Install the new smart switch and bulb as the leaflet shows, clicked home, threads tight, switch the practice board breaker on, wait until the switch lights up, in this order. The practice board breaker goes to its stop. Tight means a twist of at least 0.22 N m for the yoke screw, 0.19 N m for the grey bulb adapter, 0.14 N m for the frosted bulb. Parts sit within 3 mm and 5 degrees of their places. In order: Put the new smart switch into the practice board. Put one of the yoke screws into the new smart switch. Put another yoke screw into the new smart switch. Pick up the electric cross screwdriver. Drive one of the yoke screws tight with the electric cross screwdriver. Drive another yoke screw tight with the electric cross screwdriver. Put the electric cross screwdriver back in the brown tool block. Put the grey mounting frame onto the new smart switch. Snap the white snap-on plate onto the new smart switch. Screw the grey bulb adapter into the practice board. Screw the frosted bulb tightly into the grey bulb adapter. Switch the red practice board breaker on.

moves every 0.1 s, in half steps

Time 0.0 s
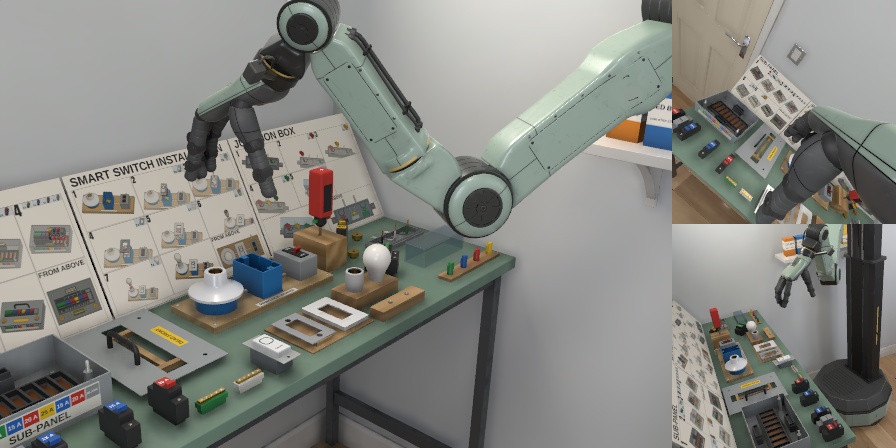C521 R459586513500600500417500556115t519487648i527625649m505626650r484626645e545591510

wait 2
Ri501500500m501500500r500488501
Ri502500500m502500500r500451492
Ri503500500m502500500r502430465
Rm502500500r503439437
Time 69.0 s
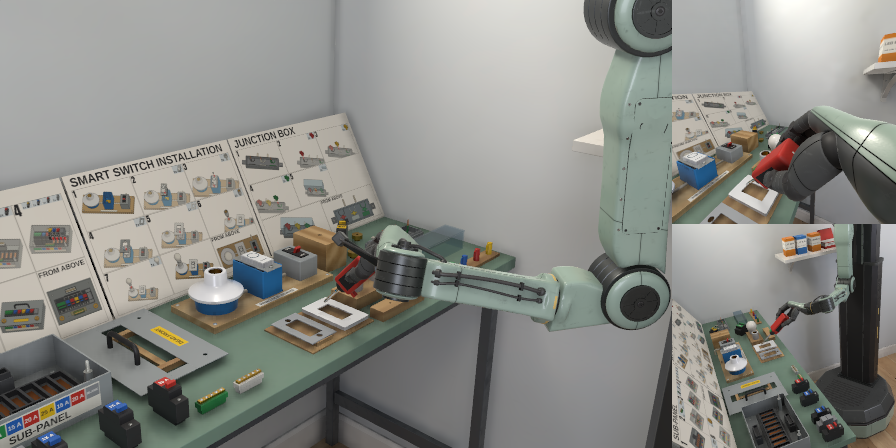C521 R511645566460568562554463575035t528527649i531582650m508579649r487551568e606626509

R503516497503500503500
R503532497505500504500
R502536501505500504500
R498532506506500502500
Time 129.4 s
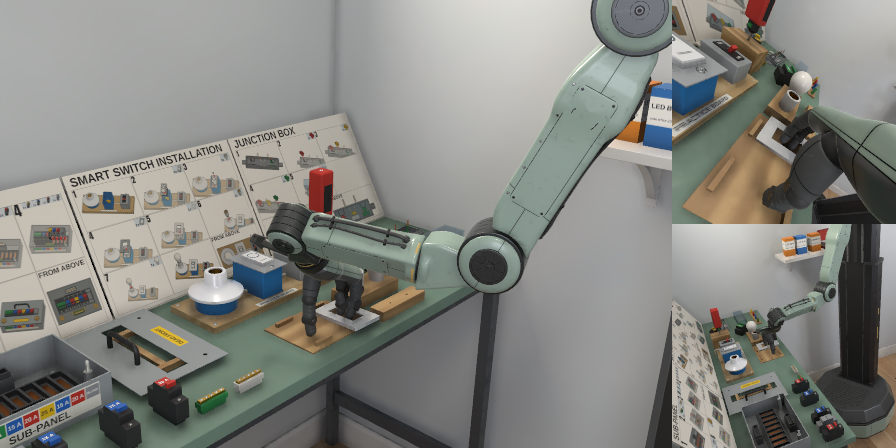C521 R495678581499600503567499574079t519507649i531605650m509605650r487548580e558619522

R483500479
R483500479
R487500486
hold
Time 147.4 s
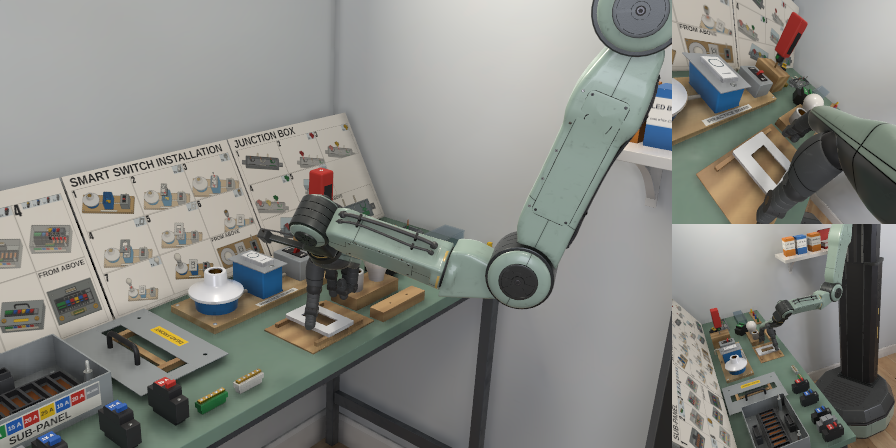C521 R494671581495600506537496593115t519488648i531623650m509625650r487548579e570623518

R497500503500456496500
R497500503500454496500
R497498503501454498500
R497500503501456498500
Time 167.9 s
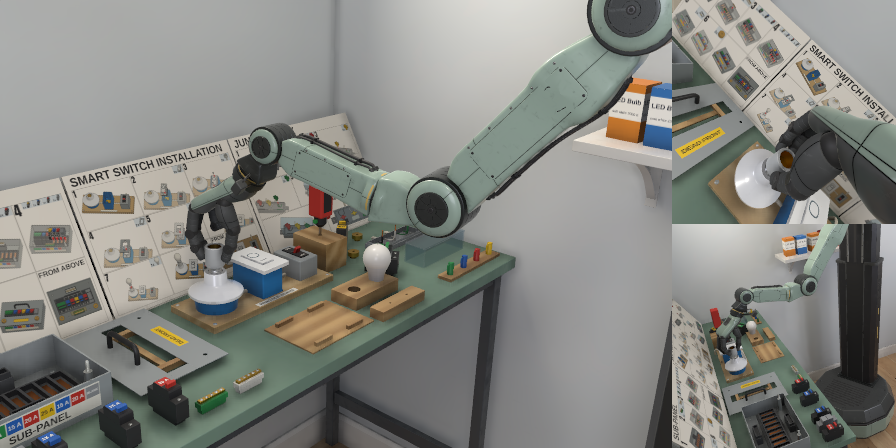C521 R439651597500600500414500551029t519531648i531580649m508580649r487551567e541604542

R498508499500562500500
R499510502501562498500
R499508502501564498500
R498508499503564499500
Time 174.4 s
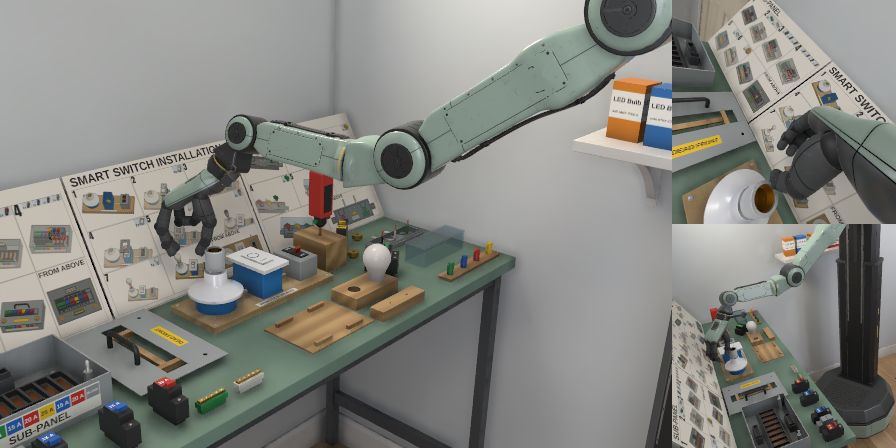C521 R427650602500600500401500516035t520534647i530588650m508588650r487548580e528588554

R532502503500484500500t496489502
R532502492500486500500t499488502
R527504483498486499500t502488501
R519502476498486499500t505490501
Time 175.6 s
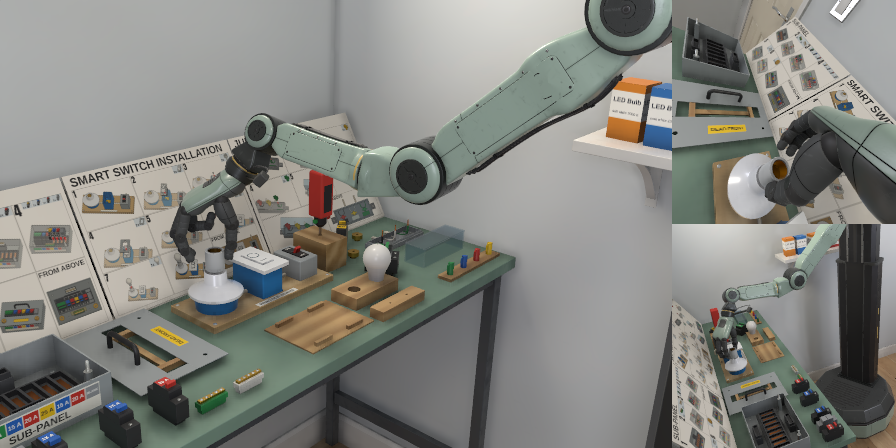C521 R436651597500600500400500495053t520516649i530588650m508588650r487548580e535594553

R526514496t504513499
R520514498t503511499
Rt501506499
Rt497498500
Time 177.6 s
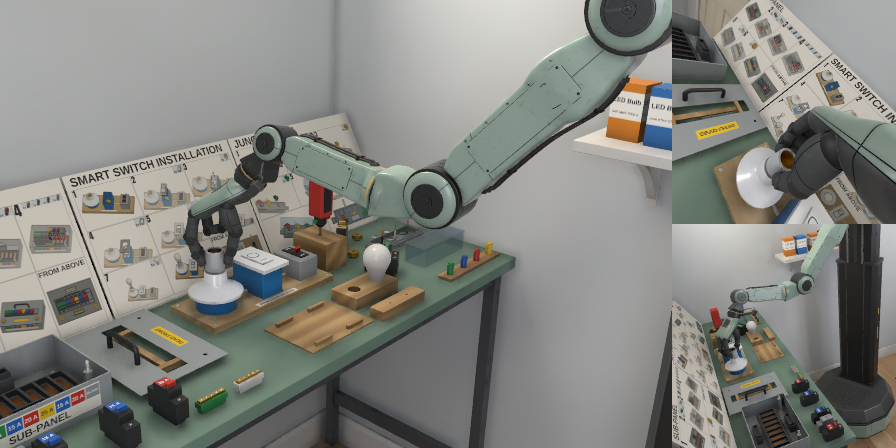C521 R439653597500600499402500521028t516532649i532579650m508580650r487548573e540602546

R499498502502560501500t508530490i497484495m499486494r500501497
R500498500502552501500t509528491i497485495m500488495r500501497
R499498502503540499500t510527492i497486496r500501497
R499498502501526498500t512526493i497487496m500489496
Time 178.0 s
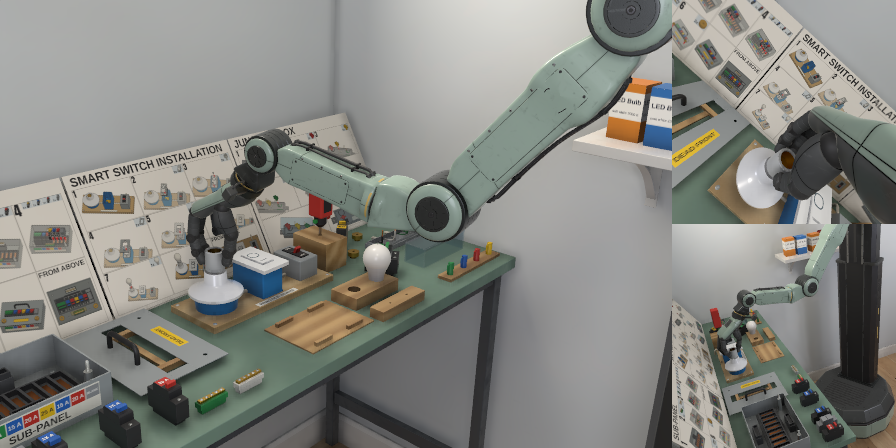C521 R439653597500600500418500558028t514532648i532578650m508580650r487550569e541605540

R499498502500512500500r500501498
Rt513525493r500502499
hold
Rt513525493
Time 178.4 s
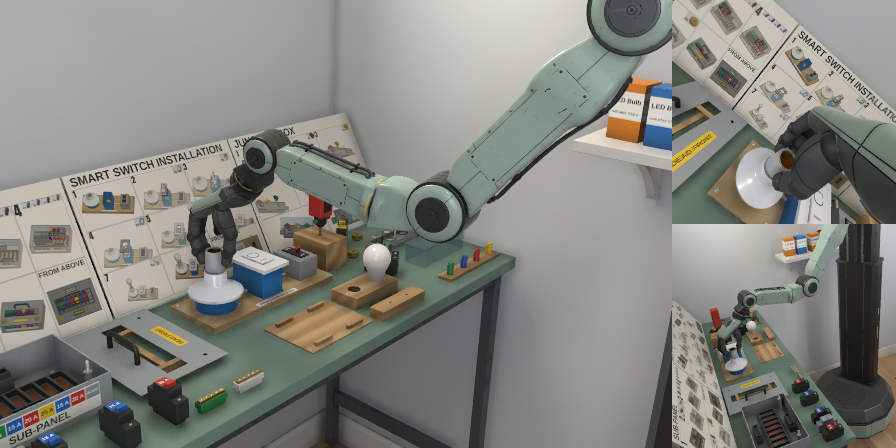C521 R439653597499600500420500560028t514531649i532578650m508579649r487552568e541605540

R499498502501512498500
R500498500501530498500
R500500500500532500500t513525493m500492497
R498500499500518500500t514525493
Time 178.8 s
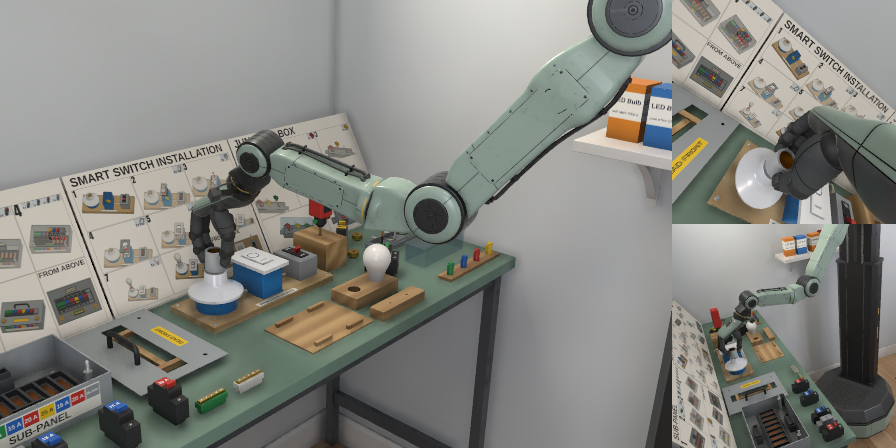C521 R439653597499600500431499572028t516531649i532578650m508578649r487552568e540605538

hold
R500500500t514525493
Ri496487496
R500500500500510500500t514526492m499491497
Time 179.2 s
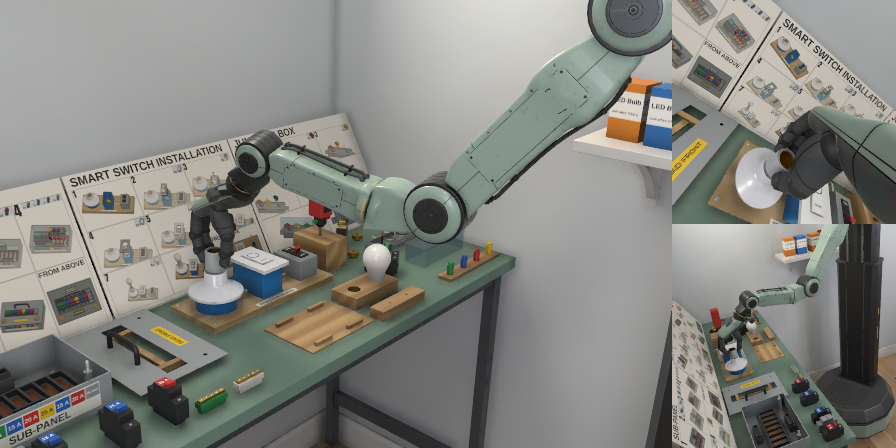C521 R439653597500600500432500573028t516531649i532578650m508578649r487552568e539605538

R500500500500522500500
R500500500500524500500
Rt515527492i497486496m500490496
Rm500489496
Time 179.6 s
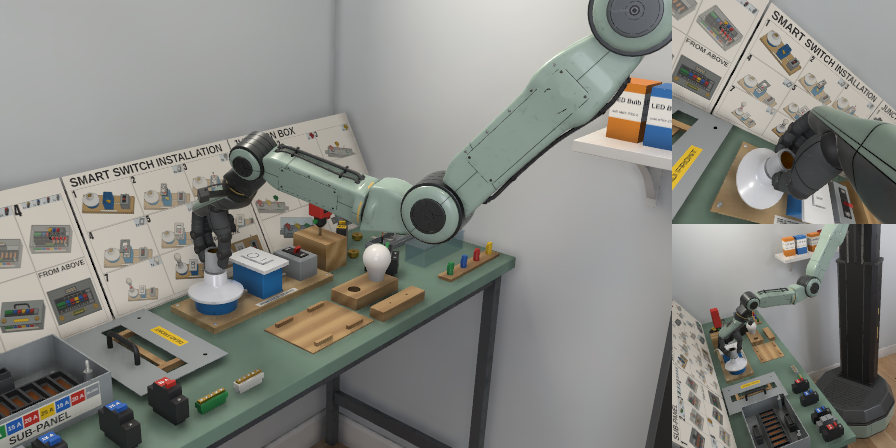C521 R439653597499600500440499580028t516532649i532578650m508579650r487552568e538605537

R501500503t516527492
hold
Rt509514497i498493498m500494498
R501498503t499500500i499500500m500499500
Rt500499500i500501500m500501500
R502498501499504497500i500501500
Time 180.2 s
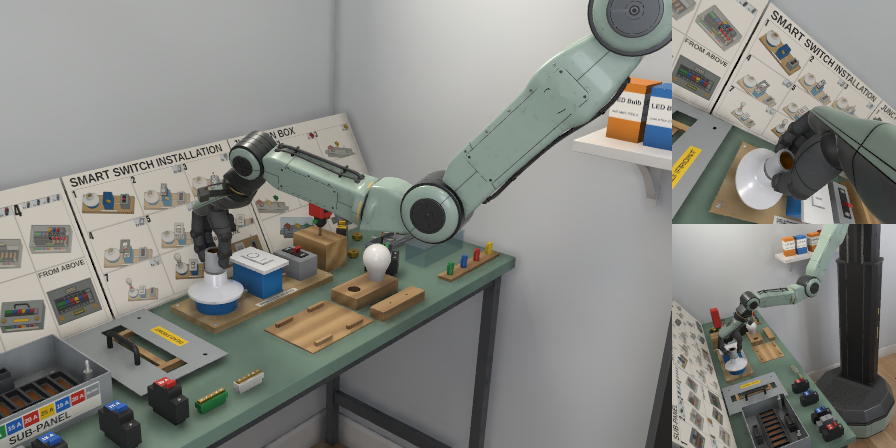C521 R439653597499600500440499580031t515529649i532579650m508580650r487552568e538605537

R500498500499498497500t501500500i500501500m500502500
R500498500500488500500
R500490500500482500500t501496500i500505500m500505500r500500501
R501476498500482500500t502494499i499510499m500508500r500498505
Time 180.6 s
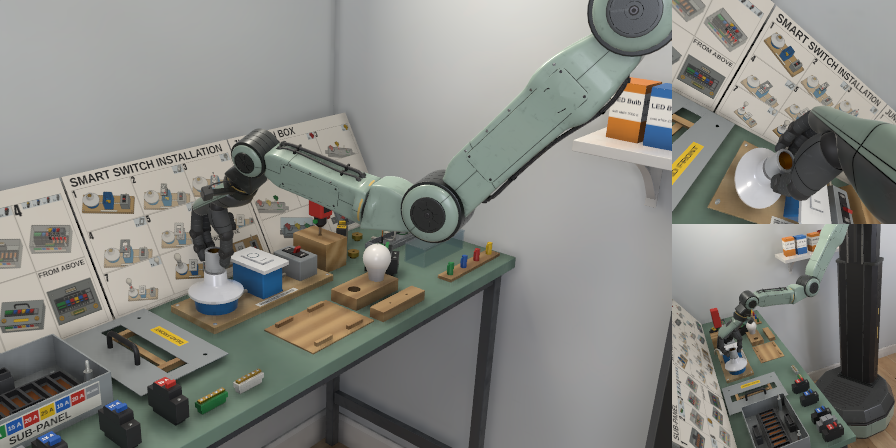C521 R439652597501600500435500576035t516528649i532581651m508582650r487552568e538604538

R510462511500488500500t503491500i499512499m500511500r500499506
R529454530t503491500i499511500m500511500r500499506
R549462552t502490500i500510500m500511500r500499506
R571484572499498502500t501490500i500510500m500511500r500498505
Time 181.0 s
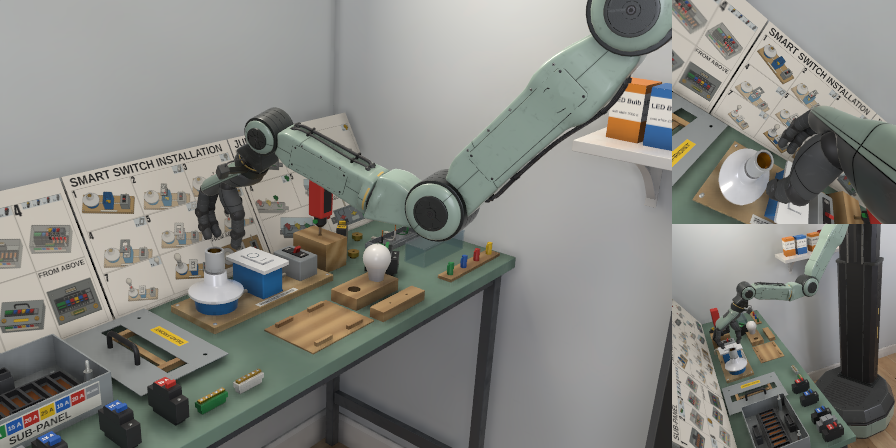C521 R445643603500600501431500572059t519517649i531595650m508596650r487550575e541605541

R592500575498492499500t500491500i500508500m500509500r500498504
R608502558498482499500m500505500
R617500537500476500500
R621500526500472500500i500501500r500500501
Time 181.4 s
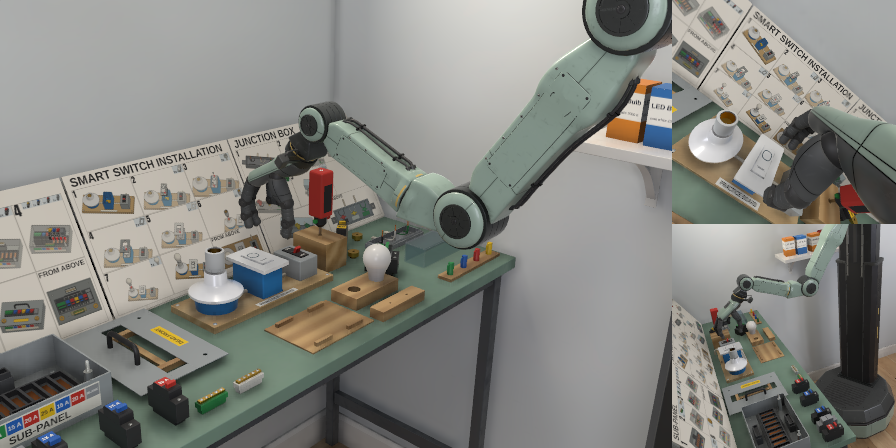C521 R468643616500600500423499563075t519509649i531603650m508604650r487548579e555611545

R621500522499468497500
R621502522499468497500
R620504524498468499500
R623502523498470499500
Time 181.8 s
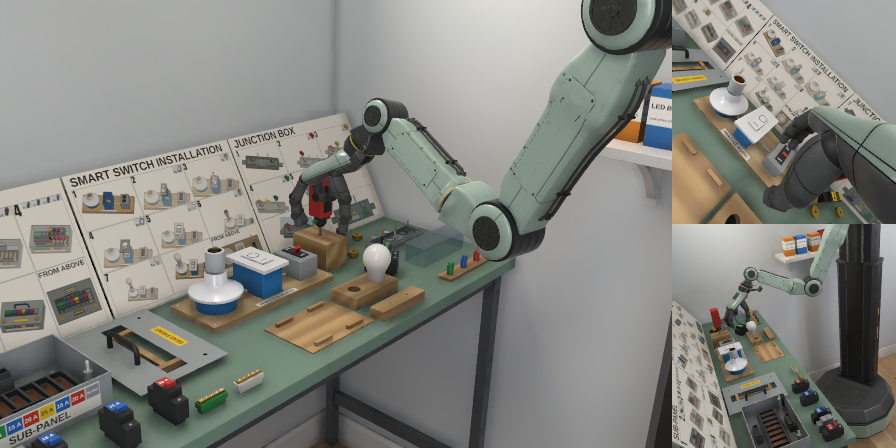C521 R495643621499600501410499543076t519508649i531603650m508604650r487548580e570616545

R621504522499470497500
R615512521499470497500
R589526517496476498500
R548546510496488498500
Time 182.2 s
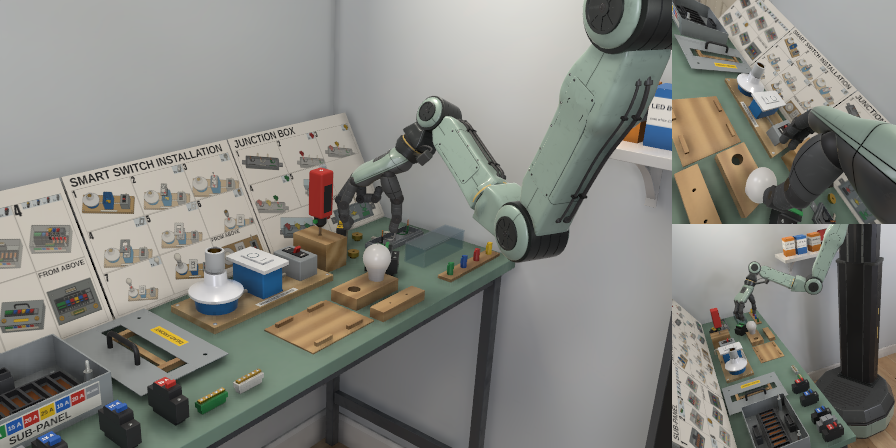C521 R519646625499600501403499523076t519508649i531604650m508604650r487548580e579618547

R518546503499496497500
R504524500
hold
hold
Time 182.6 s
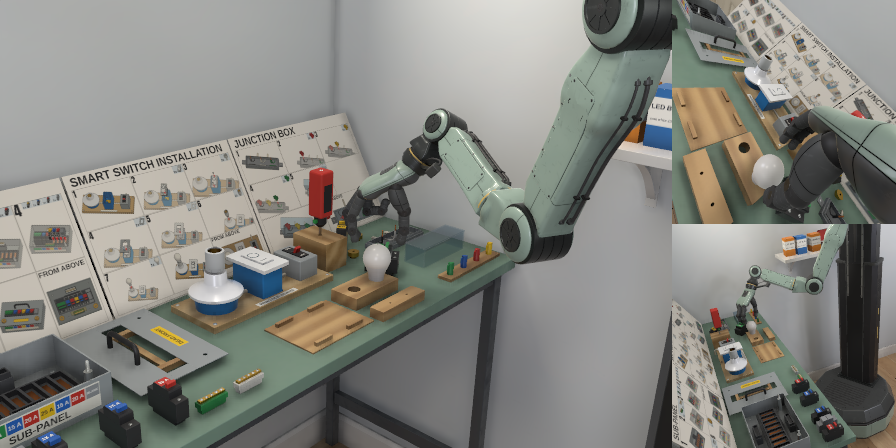C521 R521652625500600500402500521076t519508649i531604650m508604650r487548580e581618547

R499518502
R499536502
R500540500
R500534500
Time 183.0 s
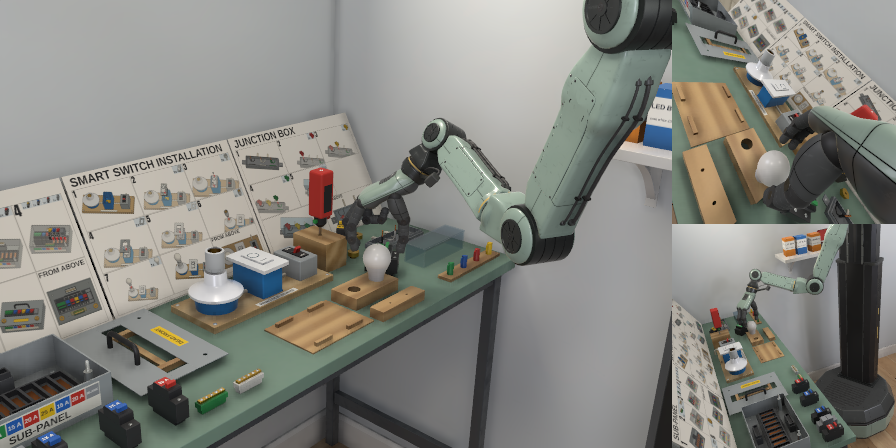C521 R521658626500600500402500521076t519508649i531604650m508604650r487548580e581619546

R500530500
R500528500
R500516500
R500506500
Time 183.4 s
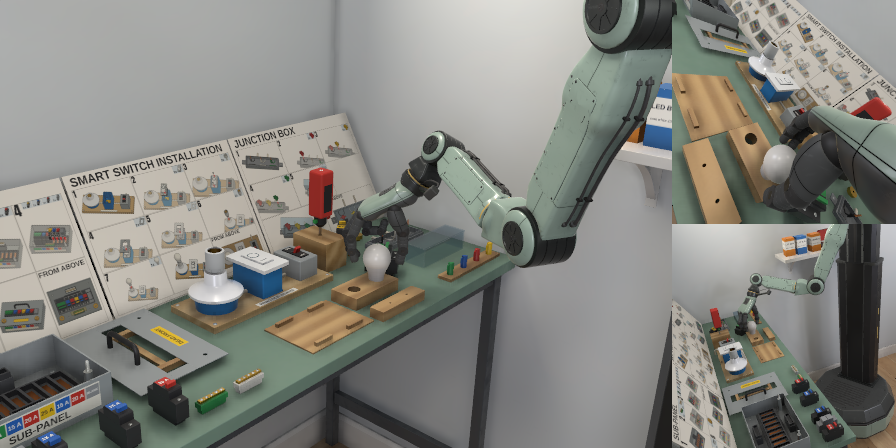C521 R521663626500600500402500521076t519508649i531604650m508604650r487548580e581619545

hold
hold
Rt500502500i500499500m500498500
Rt500505500i500495500m500495500
Rt500508500i500492500m500491500
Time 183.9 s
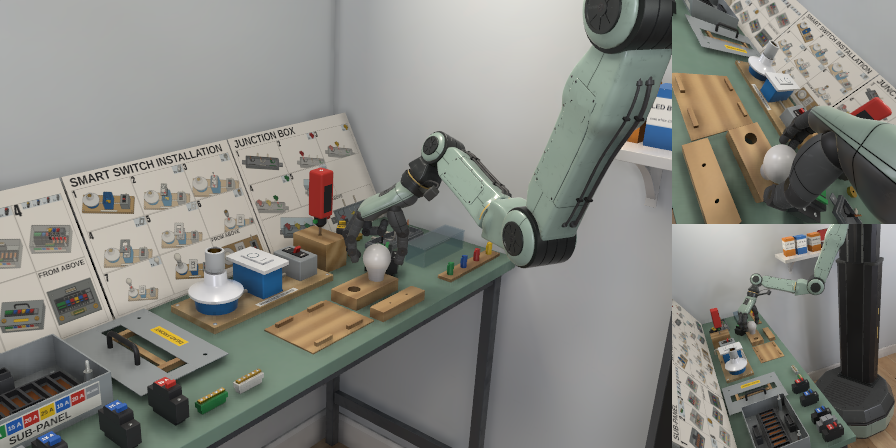C521 R521663626500600500402500521071t519511649i531601650m508601650r487548580e581619545

Rt500511500i500489500m500490500
Rt500511500i500489500m500490500
Rt500503500i500498500m500498500r500500499
Rt501509499i499496500m500496499r500500497
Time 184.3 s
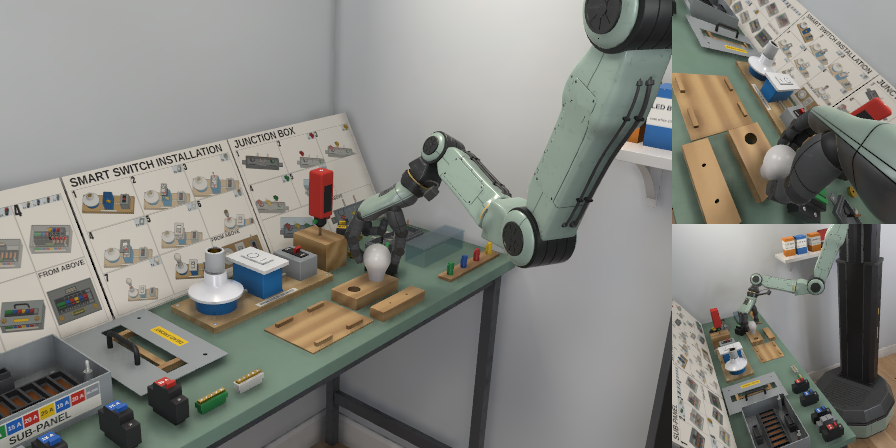C521 R521663626500600500402500521056t519518649i531593650m508593650r487548579e581619545

Rt502517497i499494499m500494498r500500496
Rt501518497i499492499m500492498
Rt501519497i499488498m500489498r500500497
R498494499r500500497
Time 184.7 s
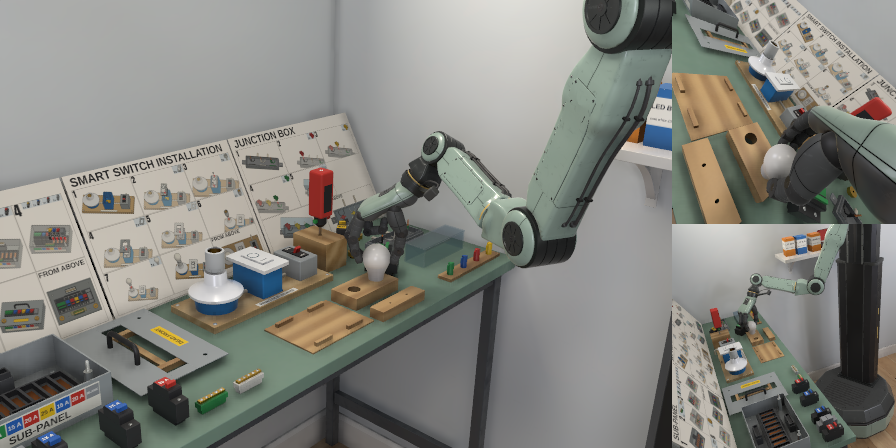C521 R521663626500600500402500521053t520521649i531593650m508592650r487548575e581619545

R498470499r500500497
R500442500r500501497
R500422500t501519497r500501497
R500412500
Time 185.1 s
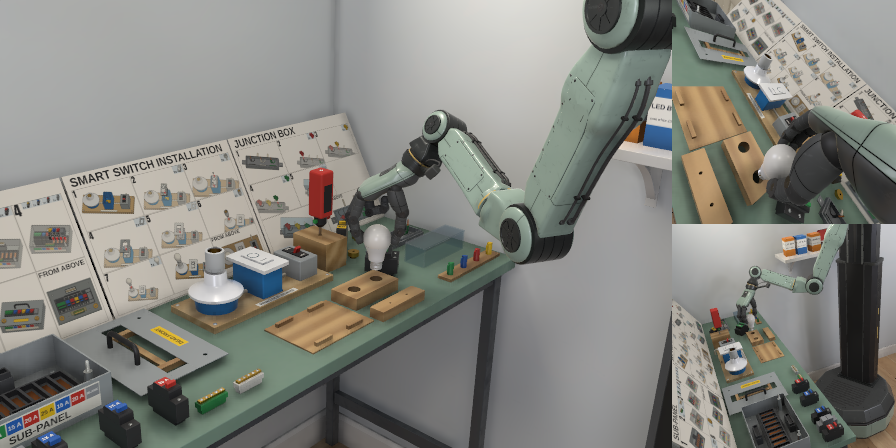C521 R521650626500600501402500521053t520520649i531592650m508592650r487549571e581618546

R496408498r500501497
R486410496498498499500
R462420486498496499500
R434434476498494499500r500501498
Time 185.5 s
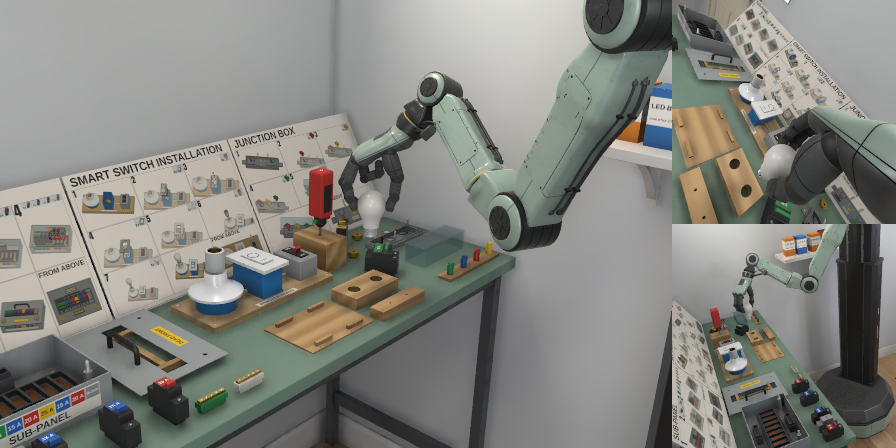C521 R515631624500600500402500520053t520520649i531592650m508592650r487550569e577615552

R408454467498490499500
R392472462500490500500
R385488459500490500500
R381496457499488502500
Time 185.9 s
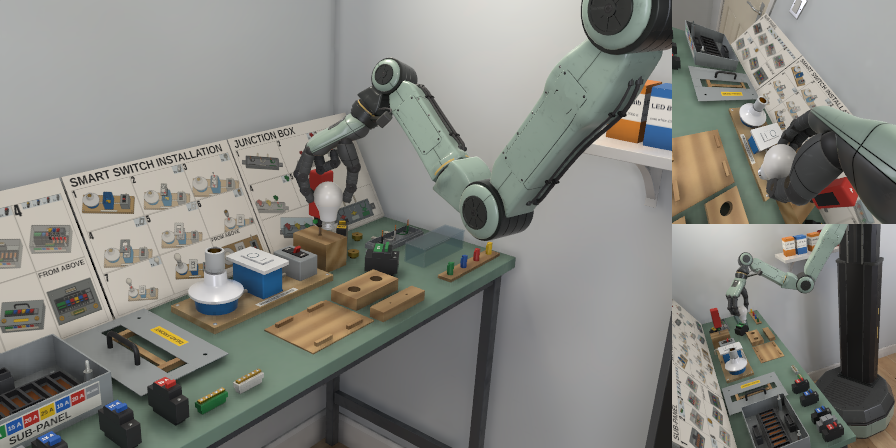C521 R491626615501600500401501512053t520520649i531592650m508592650r487551567e565611555

R381498457501488503500
R379500456501490503500
R379500456501490503500
R379500456499488502500
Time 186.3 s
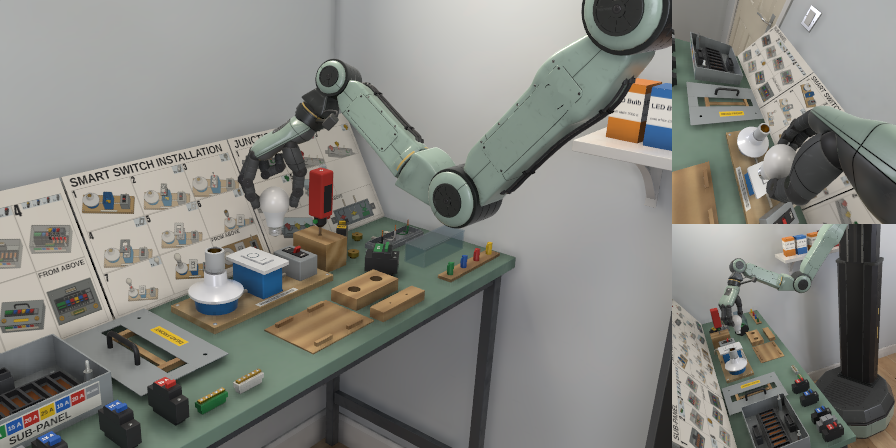C521 R465626606501600500400501503053t520520649i531592650m508592650r487551567e552605554

R379500456501488503500
R383502458501490503500
R406508466501492503500
R432512477501494503500
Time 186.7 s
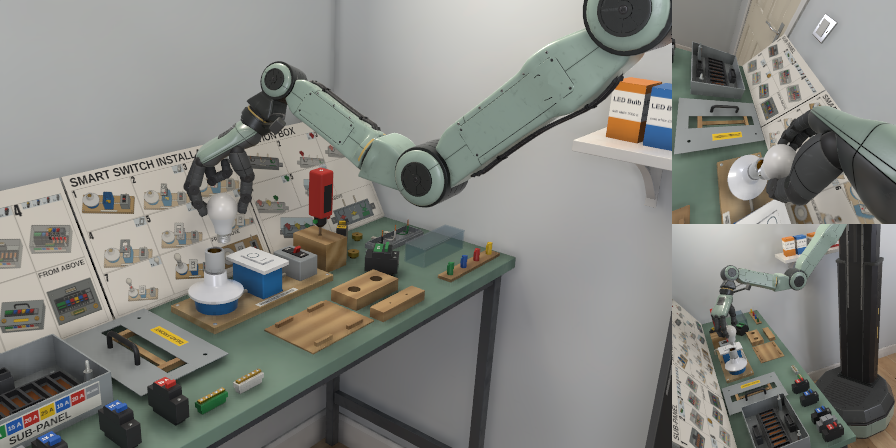C521 R442627598501600499400501496053t520520649i531592650m508592650r487551567e537596554

R465510489
hold
hold
hold
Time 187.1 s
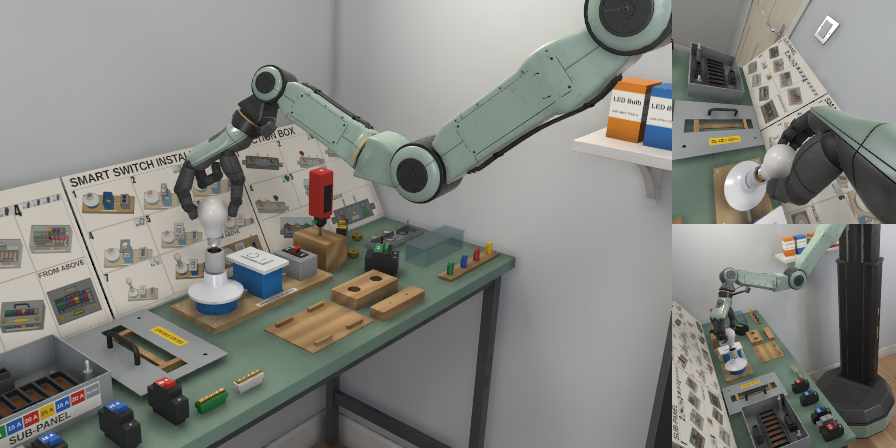C521 R439628597500600500400500495053t520520649i531592650m508592650r487551567e535594554

R500500500
hold
R500506500
R502518501
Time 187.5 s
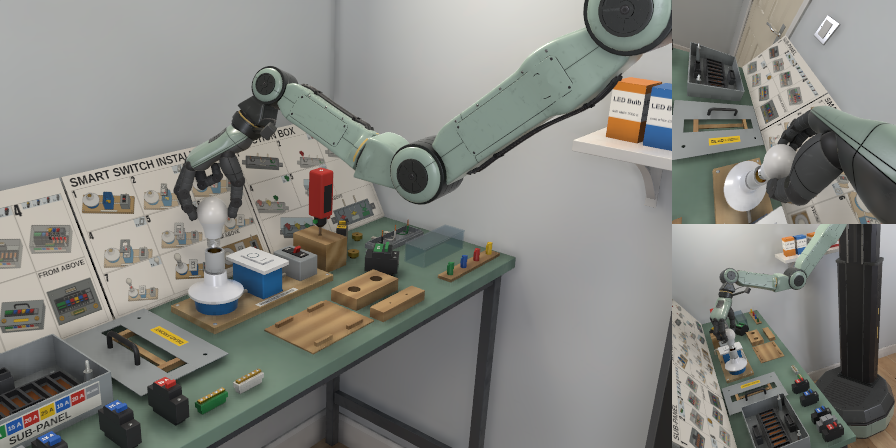C521 R439629597500600500400500495053t520520649i531592650m508592650r487551567e535594553

R502526501
R500526500
R500518500
R500508500
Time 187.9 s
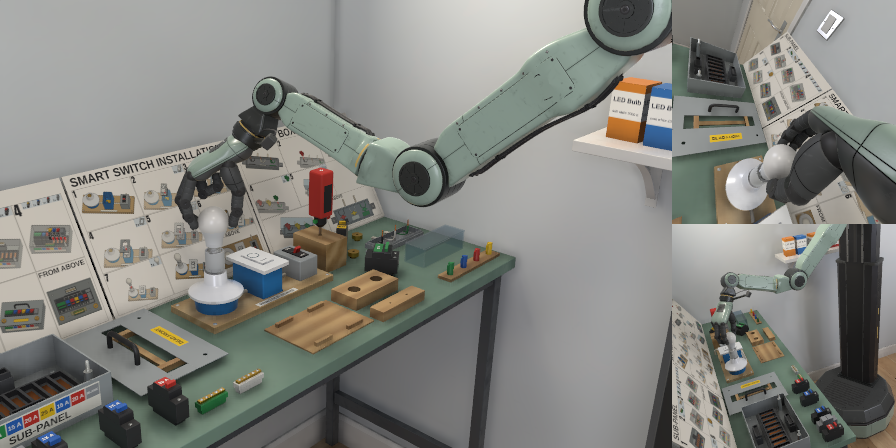C521 R439633597500600500400500495053t520520649i531592650m508591650r487551567e536595553

hold
hold
R498504499500524500500
R500506500500550500500
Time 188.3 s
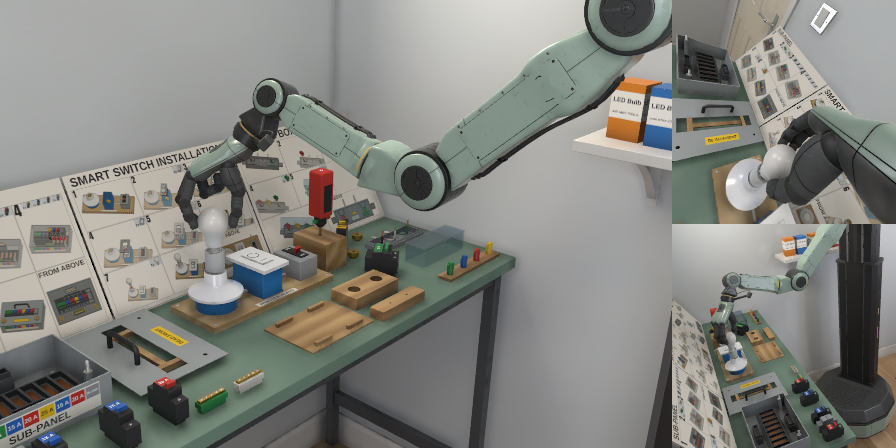C521 R439633597500600500400500508053t520520649i531591650m508591650r487551567e537597552

R501506498500562500500t500520497i499490499r500501500
R499506497500566500500
R498506499502570501500
R500506500503570499500
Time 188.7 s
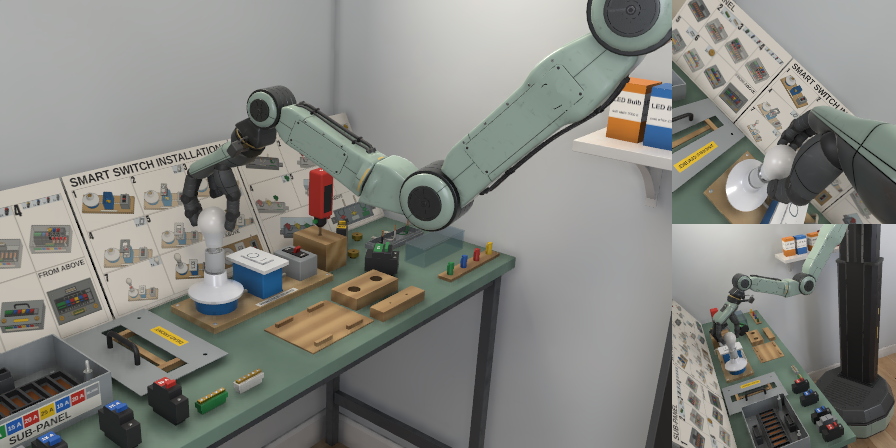C521 R439634597499600500416500555053t518520649i531591650m508591650r487552567e538602543

R500506500501570498500
R498506499501570498500
R498506499501572498500
R500506500501572498500
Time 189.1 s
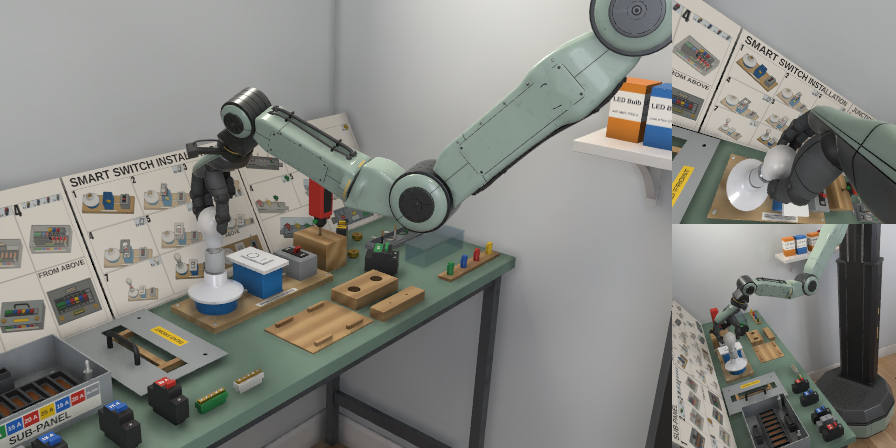C521 R439634597500600499450500587053t518520649i531591650m508591650r487552567e533600538

R500506500503570499500
R500506500503560499500t503520497
R500504500501544498500
R499504502501524498500
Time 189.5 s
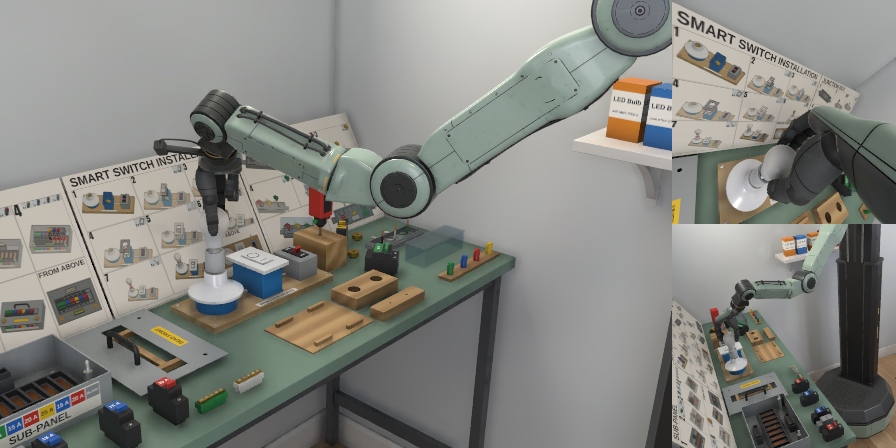C521 R439634597499600500494500600053t518519649i531591650m508591650r487552567e525594536

hold
hold
R500502500t502514498i499494499m500494498
R499500502t501504500i500498500m500498500
